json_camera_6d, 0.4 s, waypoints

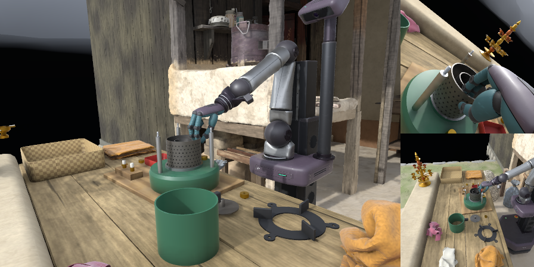R -4 17 916, -28 96 1, -83 -24 -50, 7, tips 15 35 124, 24 57 126, 6 57 126, -10 40 66, -21 39 60. Base. Camera 347, -4 -98 -19
{"arm": {"position": [-0.004, 0.017, 0.916], "rotation": [0.475, 0.151, -0.867, -0.833, -0.238, -0.499], "gripper": 0.007, "thumb": [0.015, 0.035, 0.124], "index": [0.024, 0.057, 0.126], "middle": [0.006, 0.057, 0.126], "ring": [-0.010, 0.040, 0.066], "little": [-0.021, 0.039, 0.060]}, "base": [0.000, 0.000, 0.000]}

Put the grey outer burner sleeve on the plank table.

{"arm": {"position": [-0.004, 0.017, 0.916], "rotation": [0.475, 0.151, -0.867, -0.834, -0.238, -0.498], "gripper": 0.000, "thumb": [0.016, 0.048, 0.121], "index": [0.023, 0.048, 0.123], "middle": [0.006, 0.050, 0.123], "ring": [-0.010, 0.040, 0.066], "little": [-0.021, 0.039, 0.059]}, "base": [0.000, 0.000, 0.000]}
